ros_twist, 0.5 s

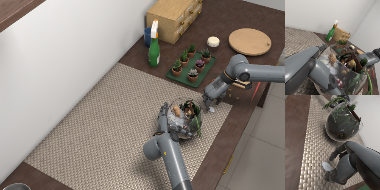R 546 -333 32, 8 -8 -99, 56 83 -2, 21, tips 17 20 124, 26 72 125, 6 44 75, -13 40 67. L 607 -135 82, -46 -78 -43, -86 51 0, 96, tips 23 35 110, 33 -143 96, 6 -153 101, -22 -144 97. Camera 252 740 1206, 36 -59 -72, -86 -50 -2

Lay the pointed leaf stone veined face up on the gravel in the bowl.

right_twist: {linear: {x: 0.000, y: 0.000, z: -0.018}, angular: {x: 0.00, y: 0.00, z: 0.00}}
right_gripper: {position: 0.021}
right_thumb: {thumb_x: 0.000, thumb_y: 0.000, thumb_z: 0.000}
right_index: {index_x: 0.000, index_y: 0.000, index_z: 0.000}
right_middle: {middle_x: 0.000, middle_y: 0.000, middle_z: 0.000}
right_ring: {ring_x: 0.000, ring_y: 0.000, ring_z: 0.000}
left_twist: {linear: {x: 0.000, y: 0.000, z: 0.000}, angular: {x: 0.00, y: 0.00, z: 0.00}}
left_gripper: {position: 0.096}
left_thumb: {thumb_x: 0.000, thumb_y: 0.000, thumb_z: 0.000}
left_index: {index_x: 0.000, index_y: 0.000, index_z: 0.000}
left_middle: {middle_x: 0.000, middle_y: 0.000, middle_z: 0.000}
left_ring: {ring_x: 0.000, ring_y: 0.000, ring_z: 0.000}
